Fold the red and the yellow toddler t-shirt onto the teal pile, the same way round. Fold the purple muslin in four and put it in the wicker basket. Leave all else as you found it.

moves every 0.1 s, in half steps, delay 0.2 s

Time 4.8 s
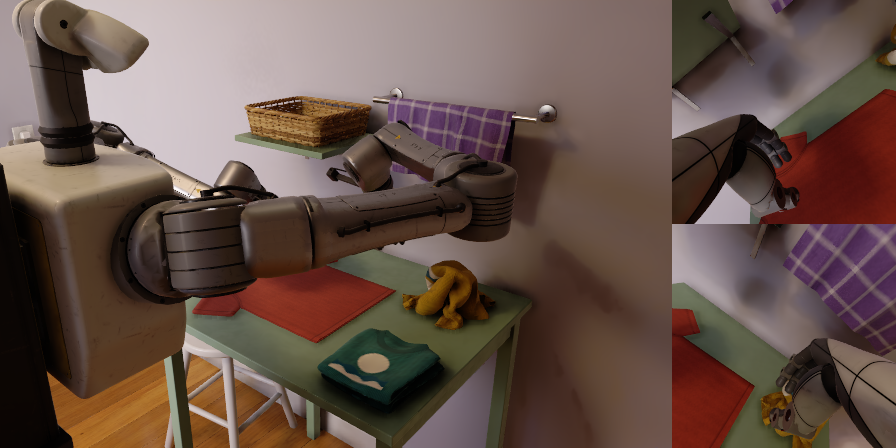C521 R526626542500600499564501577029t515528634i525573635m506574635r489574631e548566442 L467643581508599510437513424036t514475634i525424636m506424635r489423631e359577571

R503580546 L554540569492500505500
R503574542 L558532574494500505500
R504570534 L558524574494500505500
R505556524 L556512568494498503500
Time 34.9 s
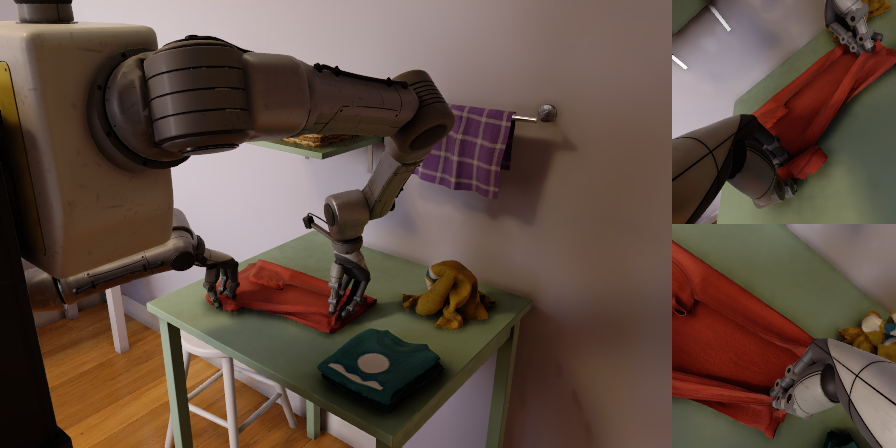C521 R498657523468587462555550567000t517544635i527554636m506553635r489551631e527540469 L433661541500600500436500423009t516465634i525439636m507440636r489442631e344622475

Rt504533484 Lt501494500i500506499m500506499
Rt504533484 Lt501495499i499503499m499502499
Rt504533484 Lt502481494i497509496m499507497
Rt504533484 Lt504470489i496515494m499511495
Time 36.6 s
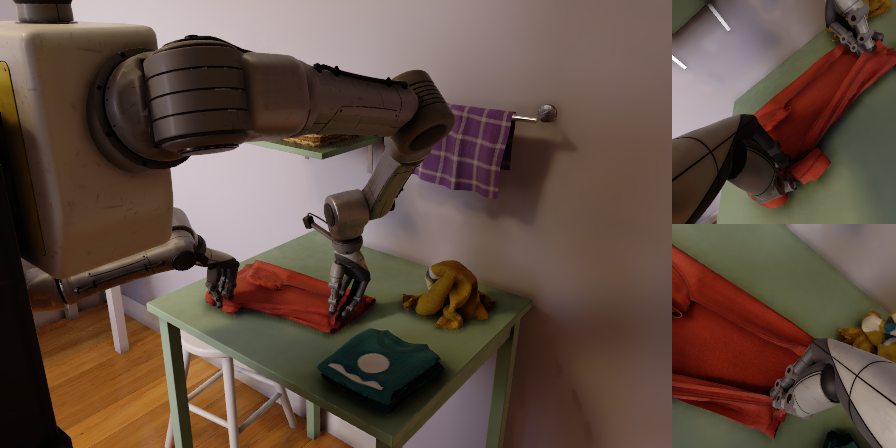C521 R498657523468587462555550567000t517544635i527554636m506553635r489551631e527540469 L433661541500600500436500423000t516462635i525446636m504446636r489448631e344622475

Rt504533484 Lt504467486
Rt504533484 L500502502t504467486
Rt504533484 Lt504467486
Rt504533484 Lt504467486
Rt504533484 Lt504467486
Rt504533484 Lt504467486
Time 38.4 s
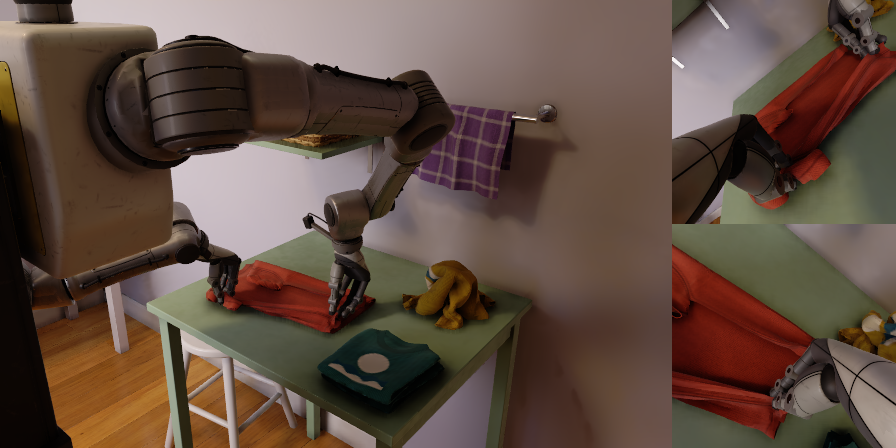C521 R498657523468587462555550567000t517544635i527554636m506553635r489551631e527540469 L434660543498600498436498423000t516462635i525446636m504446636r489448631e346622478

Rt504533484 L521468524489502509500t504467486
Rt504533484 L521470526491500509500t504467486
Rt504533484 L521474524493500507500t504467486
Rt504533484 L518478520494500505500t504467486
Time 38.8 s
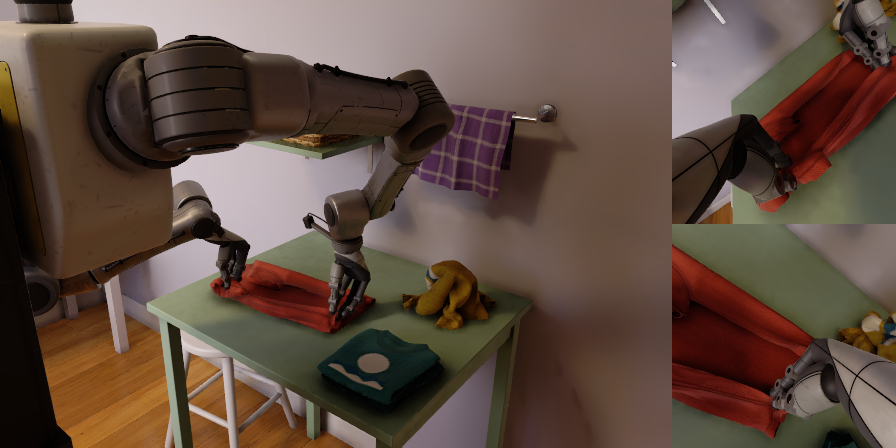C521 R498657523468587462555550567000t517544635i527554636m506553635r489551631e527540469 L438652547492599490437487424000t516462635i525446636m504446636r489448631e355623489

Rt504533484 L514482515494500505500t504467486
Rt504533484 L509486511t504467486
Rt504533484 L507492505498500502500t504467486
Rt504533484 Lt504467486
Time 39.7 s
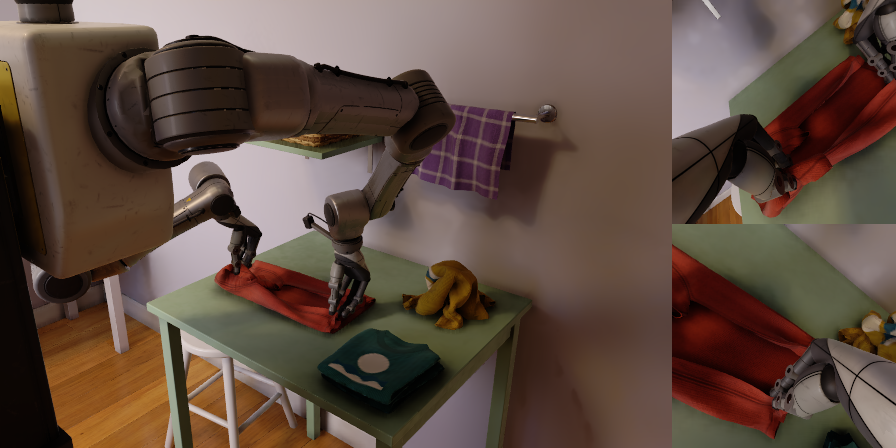C521 R498657523468587462555550567000t517544635i527554636m506553635r489551631e527539469 L443646553486598484438479425000t516462635i525446636m504446636r489448631e364621498

R502496502t504533484 L519500524491500507500t504467486
R505496506t504533484 L526500531489500509500t504467486
R505496506t504533484 L530502533487500511500t504467486
R505496506t504533484 L530504533487500511500t504467486
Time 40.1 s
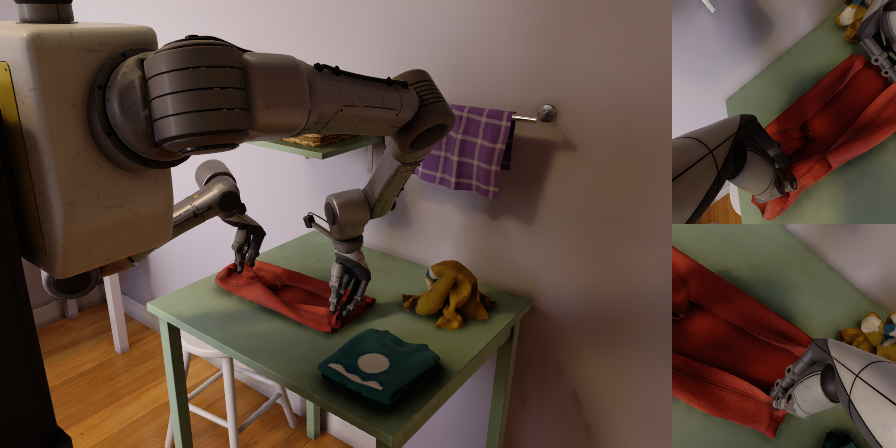C521 R499657524468587462555550567000t517544635i527554636m506553635r489551631e527539469 L444647555484597481438476425000t516462635i525446636m504446636r489448631e368620502

R504498504t504533484 L528510533487500509500t504467486
R504500504t504533484 L523516530489500509500t504467486
R504502504t504533484 L521520524491500509500t504467486
R502502504t504533484 L516520520493500507500t504467486
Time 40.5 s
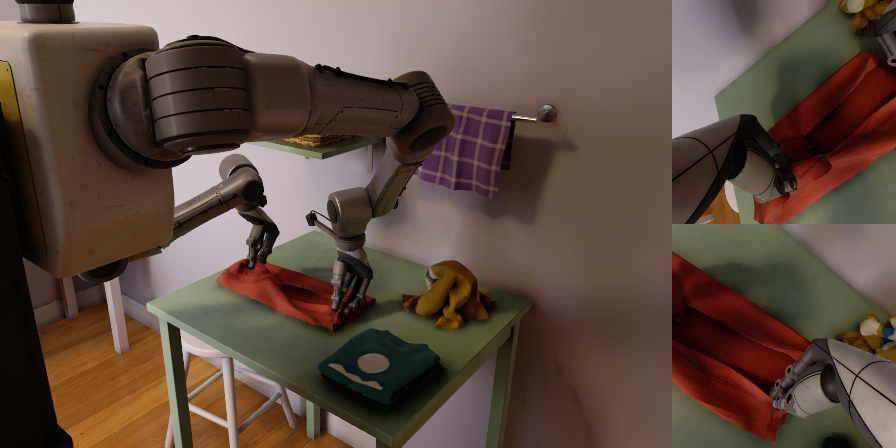C521 R500657525468587462555550567000t517544635i527554636m506553635r489551631e527540469 L451648563475592471441462429000t516462635i525446636m504446636r489448631e379616512

R502502502t504533484 L512518515494500505500t504467486
Rt504533484 L507512509t504467486
Rt504533485 L504506504t504467486
Rt504533485 L502500500500500500500t504467486
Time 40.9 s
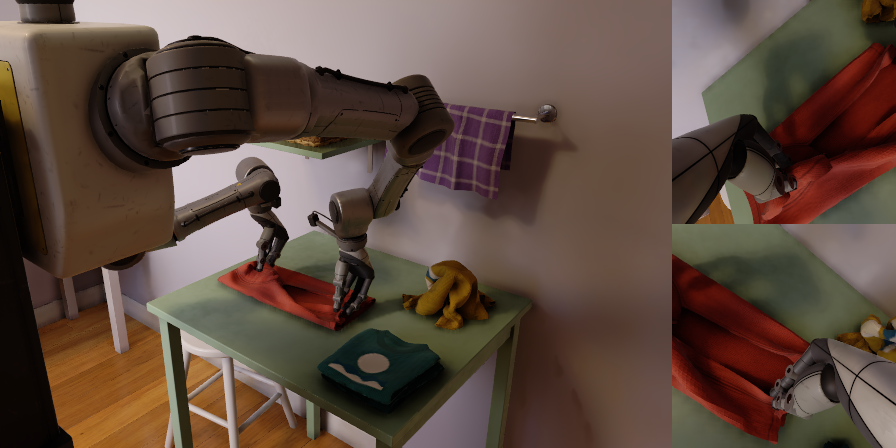C521 R501657527468587462555550567000t517544635i527554636m506553635r489551631e527541469 L454652567471589465443454432000t516462635i525446636m504446636r489448631e385612517

R500498498t504533484 Lt504467486
Rt504533484 Lt504467486
Rt504533484 Lt504467486
Rt504533484 Lt504467486
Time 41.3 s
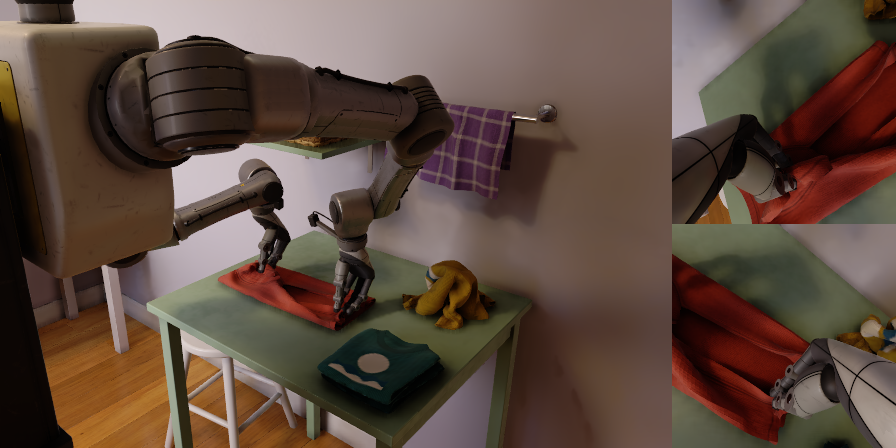C521 R501657527468587462555550567000t517544635i527554636m506553635r489551631e527541469 L455654568470588464443453432000t516462635i525446636m504446636r489448631e386612518

Rt504532485 Lt504467486
R500498498504500496500t502522490i496493497m500497497r500506501 L498496498502500500500t502476490i498510495m502505496r500496500
R498496496509500491500t499499497i498508500m501511500r500514501 L500496498504500498500t500497497i500492500m502489500r499480503
R496496496515500486500t497482499i500520501m501526502r500524501 L500494498506500495500t498513499i500481501m502474502r500472502
R498494496520500484500t496477500i500521500m500522501 L500492498507500493500t497518500i500481500m501479500r500481499
R497494494522500481500i499516499r500509499 L498492498507500493500t497517501i499484499m500486499r500491498
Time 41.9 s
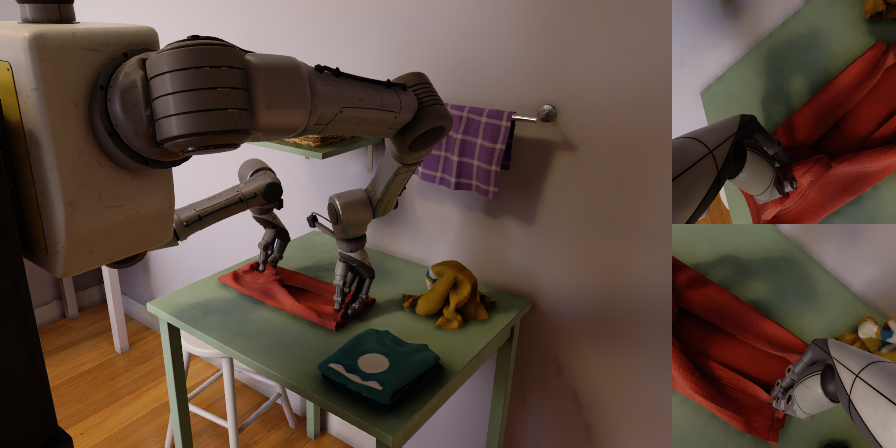C521 R501657527470589464557546568000t518544634i526557637m506556634r489557632e526539470 L455654568470589465443455432001t517460634i526444636m506443636r489442632e386612517

R495494494522500481500t499492500i499508499m500504499r500506499e480478520 L498494498507500493500t499507500i499491499m500496498r500497498
R498496496518500484500 L498496498508500495500t500501500
R498498496517500486500i500501500m500501500 L500494498508500495500i500499500m500501500
R498498496513500489500 L502496498506498495500m500501500
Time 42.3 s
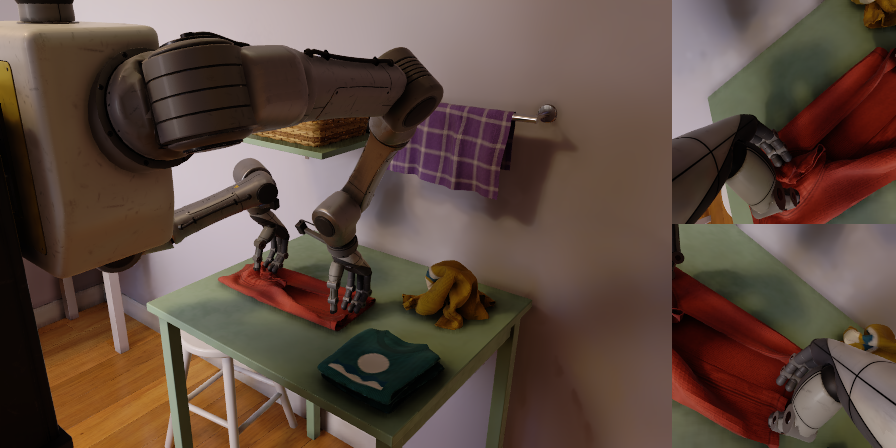C521 R501657527482596479561528574039t514523634i525577636m507578635r489576632e522531475 L455653568475592470441461429040t514478634i525423635m506421635r489422632e383614516

R498498496509500491500 L500496498
R500498496506500495500 L500496498502500498500
hold
R500498498
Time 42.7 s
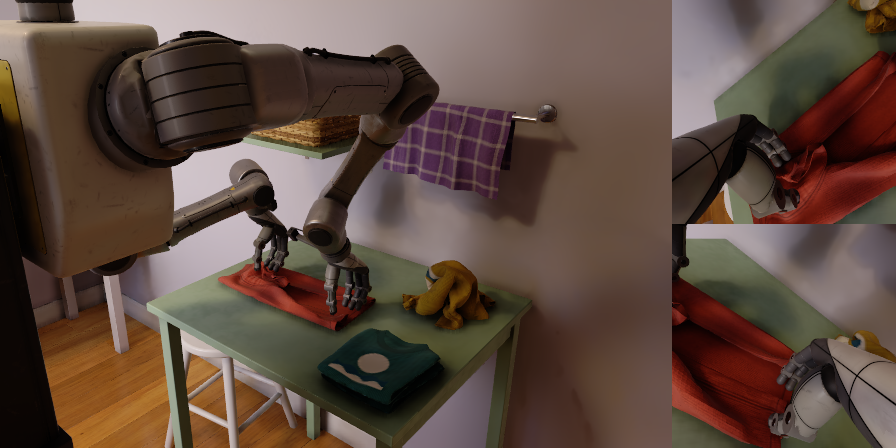C521 R501657527490599488563515576040t514522634i525579636m507579635r489579631e521531476 L456652568478594473441465427040t514477634i525421635m507421635r489421631e382614514

hold
hold
R507498507506500495500 L502490502504504498500
R518498518511500491500 L505480508507506493500
R523498524516500484500 L508470515513510489500
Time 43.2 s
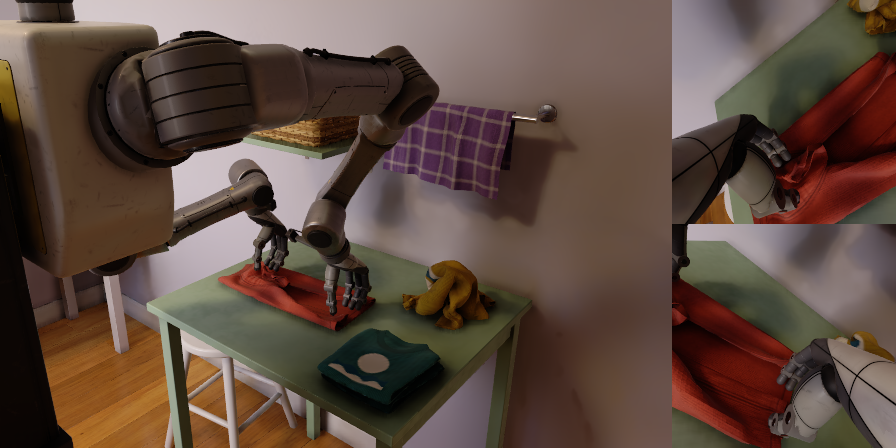C521 R501657527491599489563514576040t514522634i525579636m507579635r489579631e521531476 L456652569478594474440466427040t514477634i525421635m507421635r489421631e381615514

R523496526522500481500 L506464519517516486500
R512492517519498486500 L502472516513524487500
R502488504509496493500 L497482510507532489500
R498482498502494498500 L491488509505534491500
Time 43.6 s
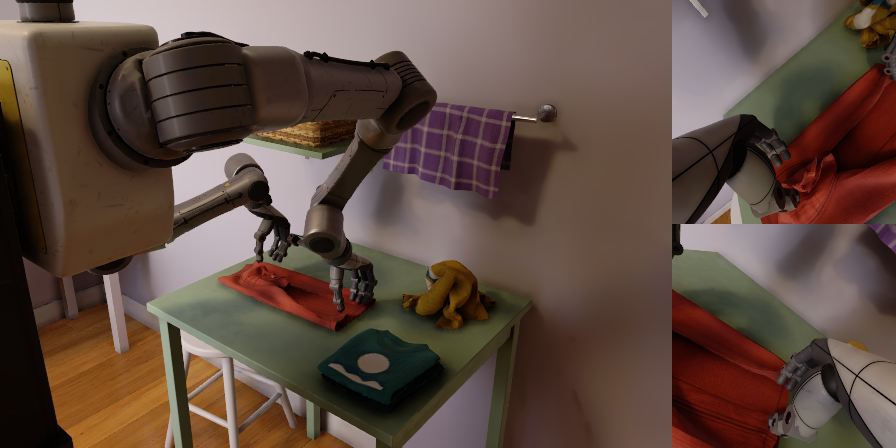C521 R506657533500600500564500577040t514522634i525579636m507579635r489579631e520534476 L457647572484597484432477430040t514477634i525421635m507421635r489421631e378614515

R500474496500494500500 L487488511503534492500
R500468496500496500500 L485488514503534492500
R500464496500496500500 L485488514503536492500
R497462494500494500500 L483490514503536494500
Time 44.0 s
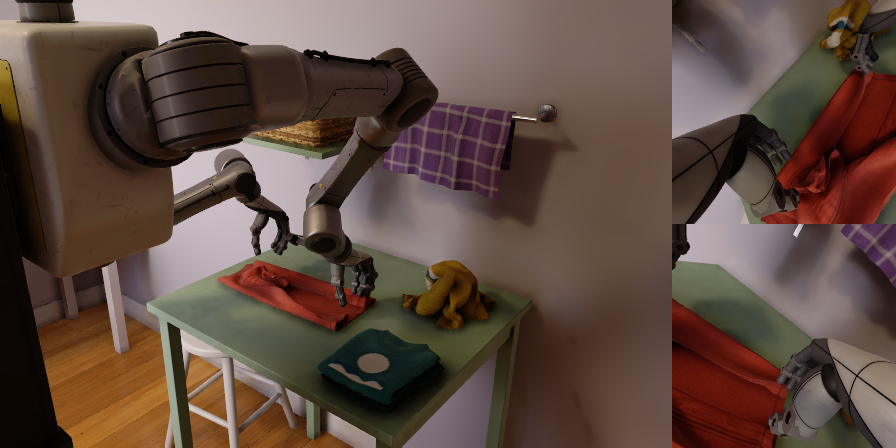C521 R507653533503600504561495579040t514522634i525578636m507579635r489579631e521531476 L456644575487599492416485448039t514477634i525422635m507421635r489421631e371613520

R497460494500494500500 L484492516503534494500
R497462494500496500500 L486494516503534494500
R495464494498494502500 L485496514501536494500
R495468492498494502500 L487498511499536494500
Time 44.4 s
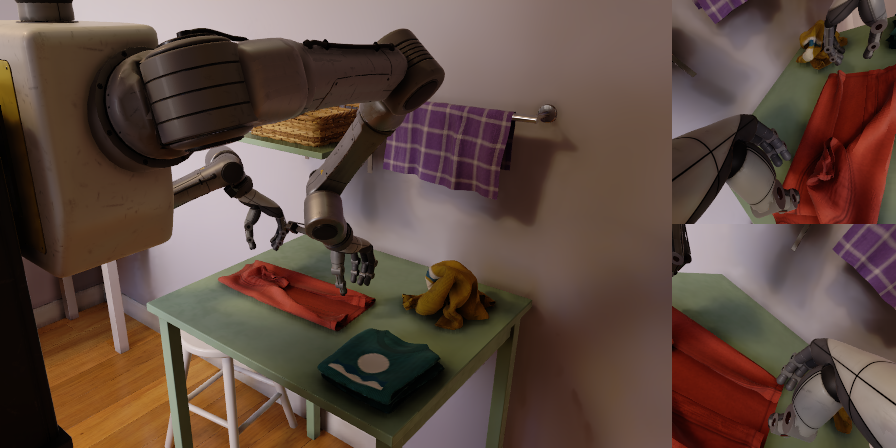C521 R506645533503600504558495581040t514522634i525578636m507579635r489579631e523524475 L453642579491600497405490472039t514477634i525422635m507421635r489421631e364609526

R497470490498494500500 L489500511500534496500
R495472489498492500500 L491500511500534496500
R493468489498492502500 L493502509500536496500
R490468485498492502500 L493504509498536496500
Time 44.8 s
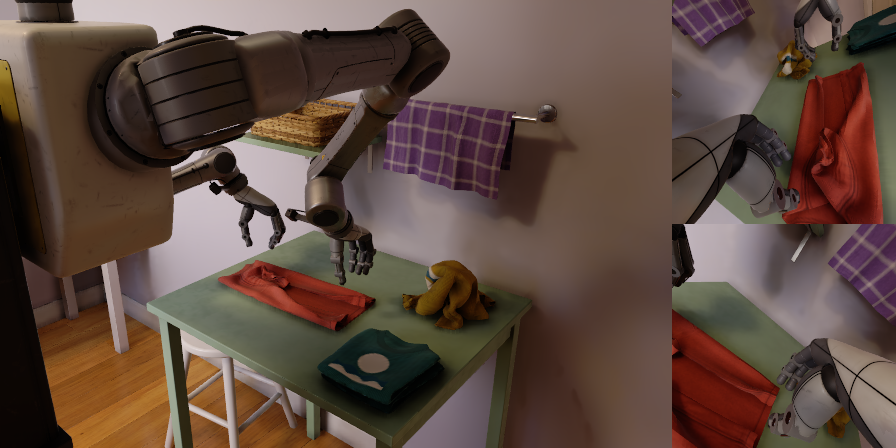C521 R505639532502600504555496583040t514522634i525578636m507579635r489579631e524517474 L451642582494600500400494495039t514477634i525422635m507421635r489421631e360604533

R490466483498494500500 L491504511498536498500
R488466481498494500500 L489506509500536498500
R486464481498492502500e497464494 L489508511500536496500
R486464479498492502500 L491510509500536496500
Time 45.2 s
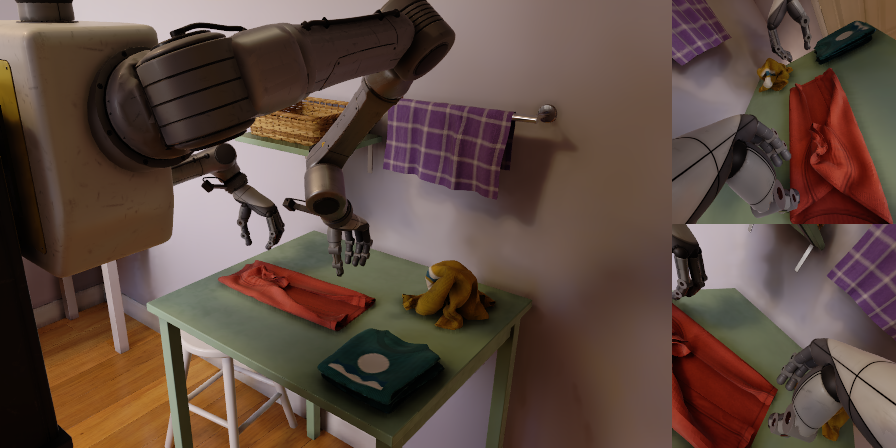C521 R503632529502600502549497587040t514522634i525578636m507579635r489579631e525511472 L449644585497600500403497525039t514477634i525422635m507421635r489421631e360599539

R486464479498494502500 L493510509500534498500
R486468481498494502500 L493508509500530498500
R488472483498494500500 L493508507500528498500
R490478485498496500500 L495506507500522500500
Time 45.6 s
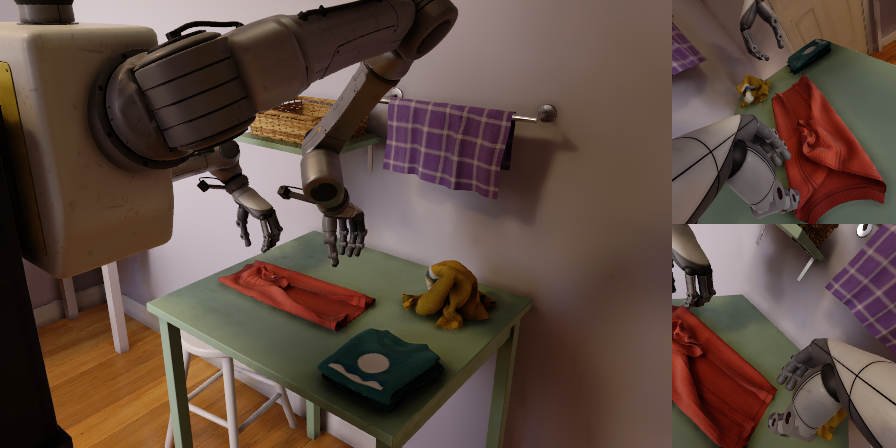C521 R500625526500600501545499589040t514522634i525578636m507579635r489579631e525503470 L447646588499600501413499549039t514477634i525422635m507421635r489421631e362594545

R493482489498496500500 L496504502500514500500
L498500500500508500500
R500496496
hold
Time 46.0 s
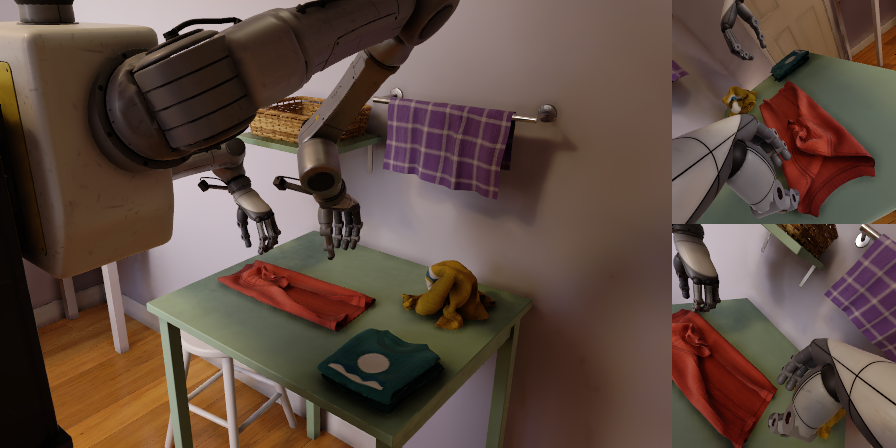C521 R498620523500600500542500591040t514522634i525578636m507579635r489579631e525498468 L446648590501600500422500563039t514477634i525422635m507421635r489421631e366591548

hold
R500498496500502502500
R493502493498504504500
R482508484497508512500
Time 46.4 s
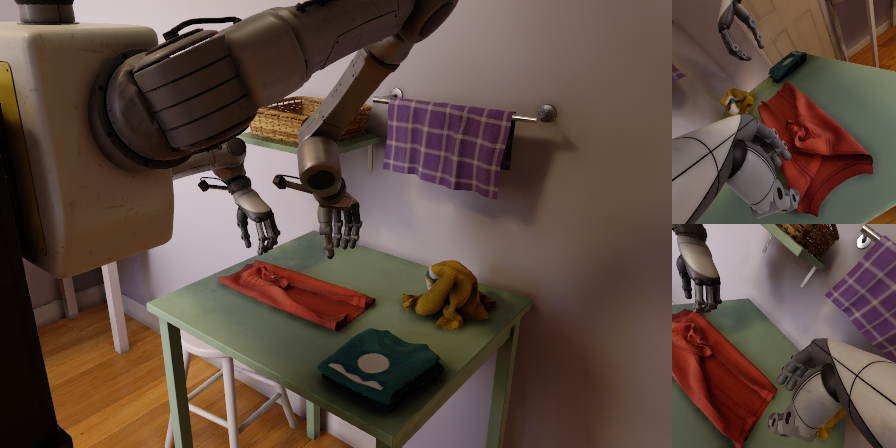C521 R498620523500600500541500591040t514522634i525578636m507579635r489579631e525497468 L446648590500600500423500564039t514477634i525422635m507421635r489421631e367591548

R469514477494516521500e504514502
R454520469491524529500e506520501
R438522463488532540500e508528501
R423522456483540548500e514532496
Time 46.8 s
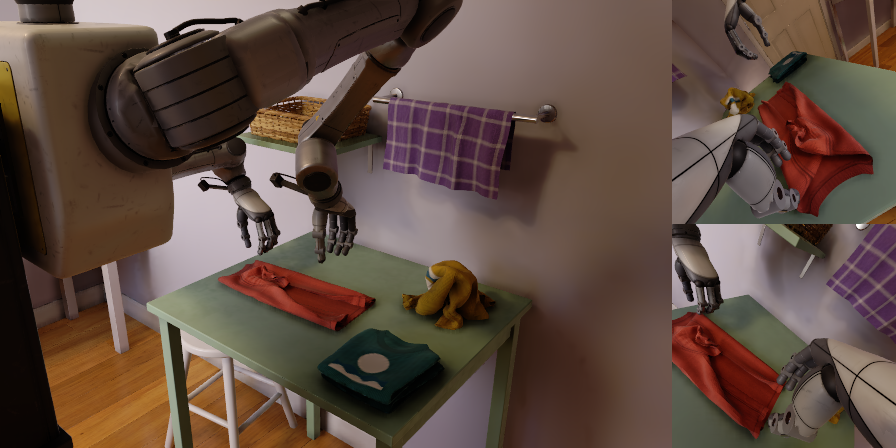C521 R493622520489599497549508587040t514522634i525578636m507579635r489579631e526499468 L446648590500600500423500564039t514477634i525422635m507421635r489421631e367591548

R408516454480548555500e514538496
R395508457477556561500e514544496
R387498460471564568500e517548492
R380486467468572572500e519552490
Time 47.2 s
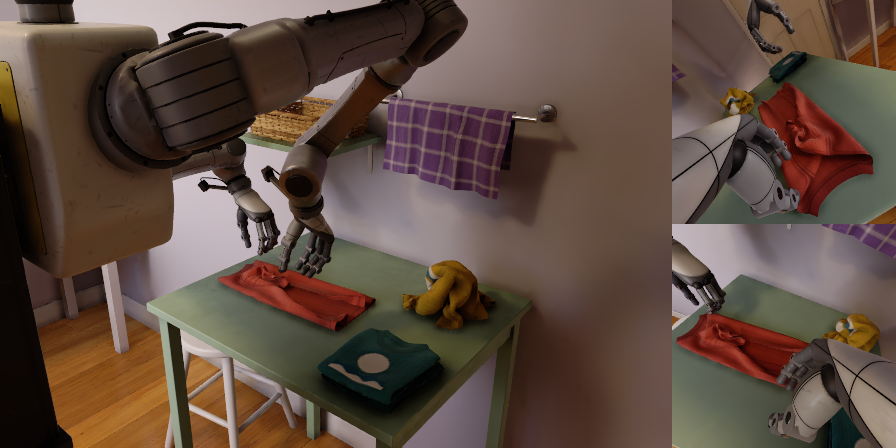C521 R476626512458591494564534569040t514522634i525578636m507579635r489579631e528506468 L446648590500600500423500564039t514477634i525422635m507421635r489421631e367591548

R379472479462580577500e521560486
R384456493456586579500e520564482
R394446508449592582500e522570477
R410438524443596583500e525576471
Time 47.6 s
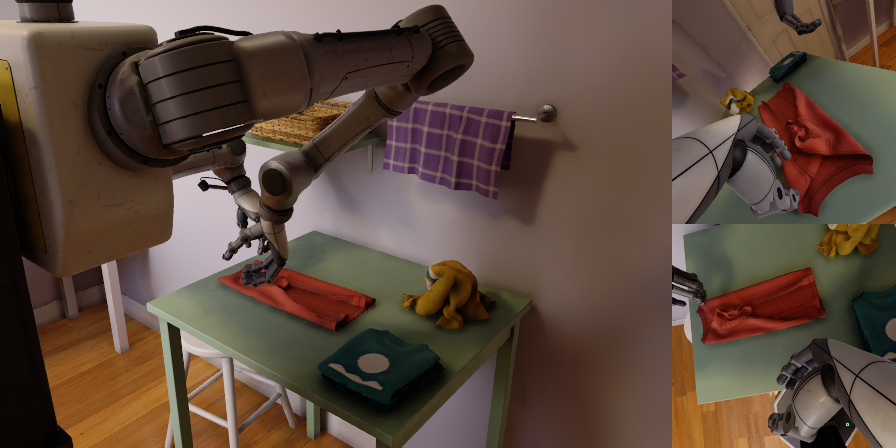C521 R450622507419558510559578521040t514522634i525578636m507579635r489579631e532516466 L446648590500600500423500564039t514477634i525422635m507421635r489421631e367591548

R432436540437600583500e524584465
R455440551431602582500e524588461
R481444562427602583500e519592458
R503438582437596581500e519588456
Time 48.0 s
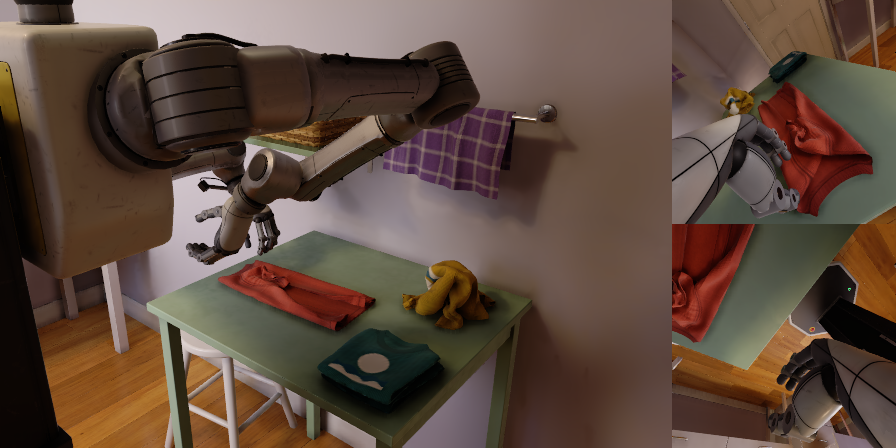C521 R430607516424520562487589456040t514522634i525578636m507579635r489579631e535529463 L446648590500600500423500564039t514477634i525422635m507421635r489421631e367591548

R529426601452594578500e515580456
R556432605458592571500e512568460
R579456592455590565500e508562463
R593480574452586562500e506560463
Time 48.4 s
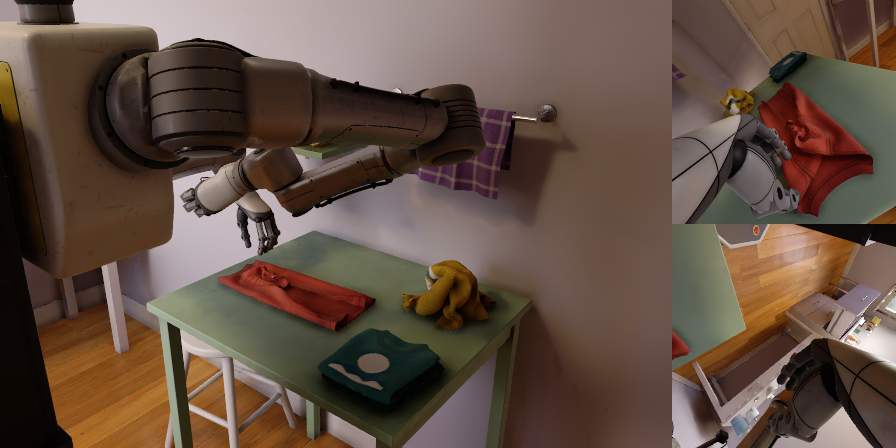C521 R434593537469523592415538462040t514522634i525578636m507579635r489579631e538542456 L446648590500600500423500564039t514477634i525422635m507421635r489421631e367591548

R600506553450582556500e504558463
R598528529449576552500e502554466
R587544508447568546500e500550468
R575554490444562542500e499544470
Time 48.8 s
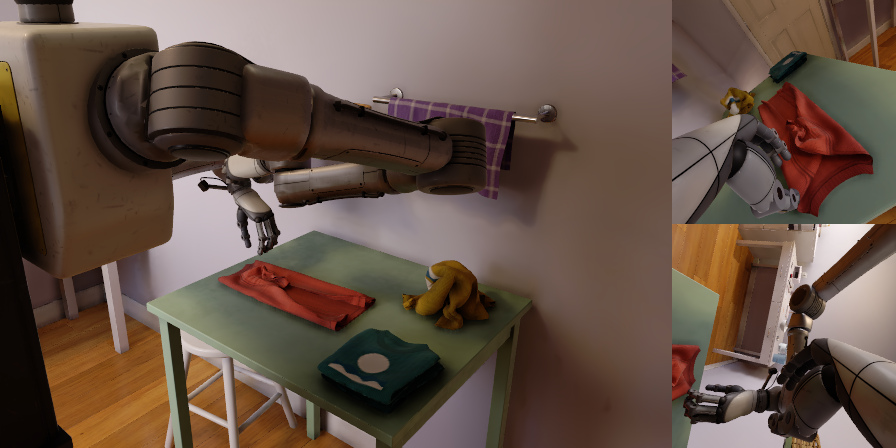C521 R455593552509554584402492516040t514522634i525578636m507579635r489579631e539552450 L446648590500600500423500564039t514477634i525422635m507421635r489421631e367591548

R561558473446554538500e499538472
R548558461447548534500e499534474
R535554454451540530500e498528478
R523546451454532525500e498522482
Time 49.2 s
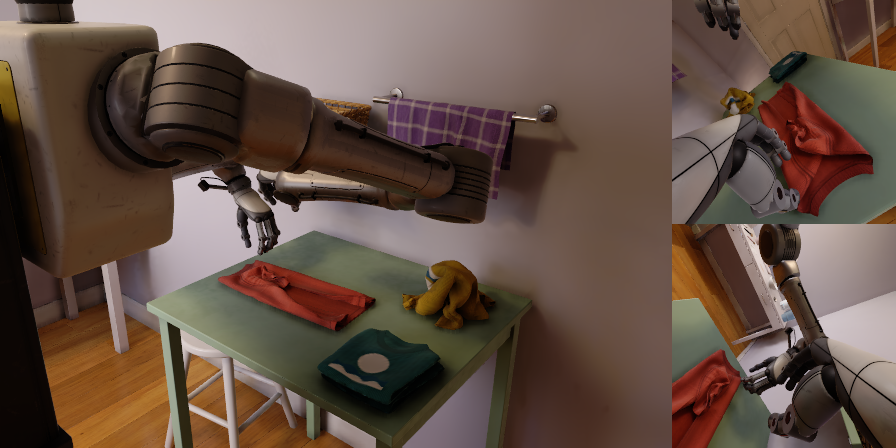C521 R469604549517583553420480557040t514522634i525578636m507579635r489579631e539561443 L446648590500600500423500564039t514477634i525422635m507421635r489421631e367591548

R515538450460526521500e498520484
R509530453466522516500e499516488
R504522459471516513500e499510492
R500516468477510511500e499506494
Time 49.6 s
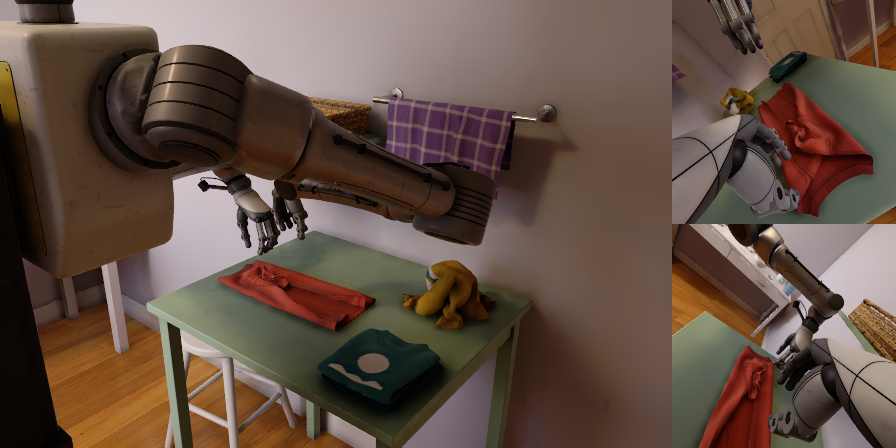C521 R475616536507599515443491581040t514522634i525578636m507579635r489579631e539567438 L446648590500600500423500564039t514477634i525422635m507421635r489421631e367591548

R500510478485506508500e498504498
R501504488492504503500
R499500494
R500498498500500500500
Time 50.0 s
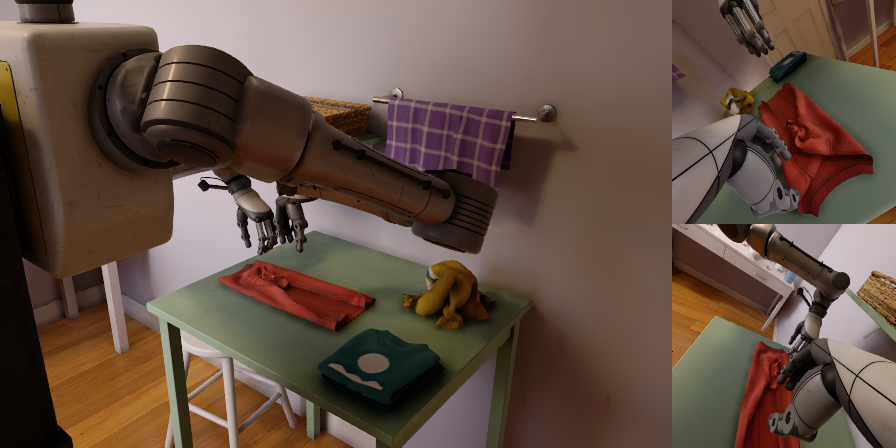C521 R475620530500600501449499586040t514522634i525578636m507579635r489579631e539569436 L446648590500600500423500564039t514477634i525422635m507421635r489421631e367591548

R500498498
hold
R496498500
R487504509500498500500
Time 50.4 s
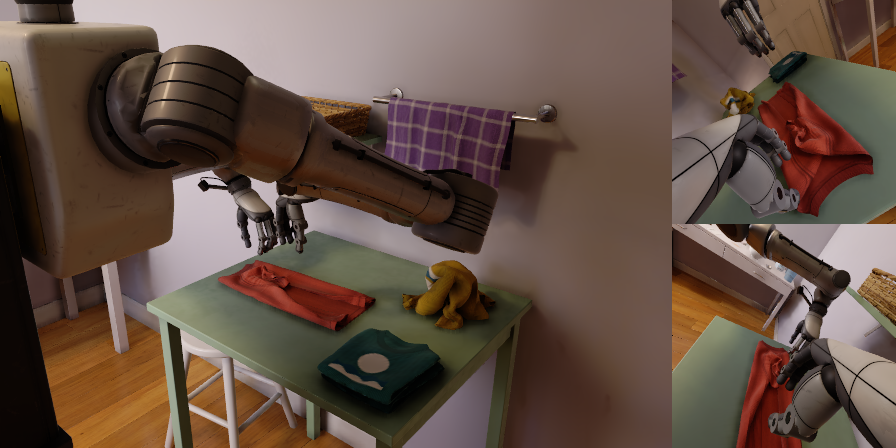C521 R475620530500600500449500586040t514522634i525578636m507579635r489579631e539569436 L446648590500600500423500564039t514477634i525422635m507421635r489421631e367591548

R474510521500494500500 L502500498
R459516533500492500500
R448520542500490500500 L502500498
R445522544502488500500 L502500498
